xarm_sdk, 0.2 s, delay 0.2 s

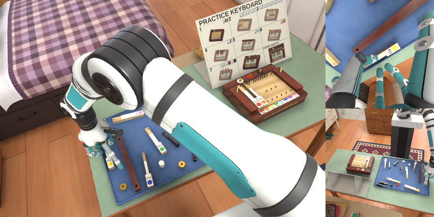R 597 324 65, 0 0 -100, -3 100 0, 25, tips 0 -20 147, 112 -36 129, 12 17 147, -12 16 146, -111 -36 131. Base. Camera 46 195 826, 63 -14 -77, -36 -92 -13
arm.set_servo_cartesian([597.4, 323.7, 64.5, 180.0, 0.1, -178.4])
arm.set_gripper_position(133)
arm.move_thumb(0.0, -20.2, 146.8)
arm.move_index(112.5, -36.5, 129.3)
arm.move_middle(12.4, 16.7, 146.7)
arm.move_ring(-11.8, 16.2, 146.5)
arm.move_little(-111.4, -36.1, 130.6)
base.move(0.0, 0.0, 0.0)

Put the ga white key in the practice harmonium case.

arm.set_servo_cartesian([597.9, 323.4, 36.4, 180.0, 0.1, -178.5])
arm.set_gripper_position(131)
arm.move_thumb(0.0, -20.6, 146.9)
arm.move_index(112.2, -36.7, 129.5)
arm.move_middle(12.5, 16.7, 146.6)
arm.move_little(-113.2, -36.8, 128.7)
